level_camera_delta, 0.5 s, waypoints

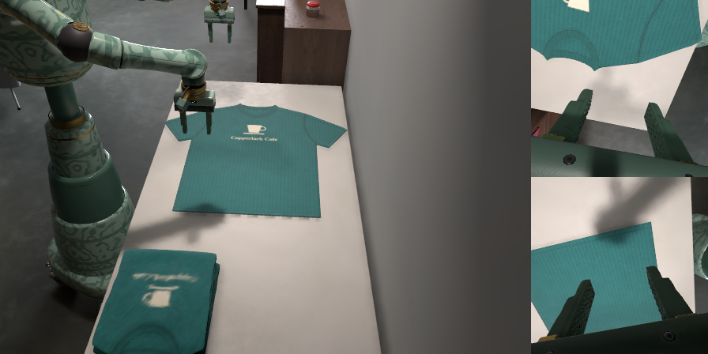R -183 839 1234, 0 100 -1, -100 0 4, 60. L -157 835 1852, 0 100 0, -100 0 4, 60. Base. Camera 1168, 1 64 77, 100 -2 0

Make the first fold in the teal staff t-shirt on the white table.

R501510500500500500500 L501510500500500500500 B500500500
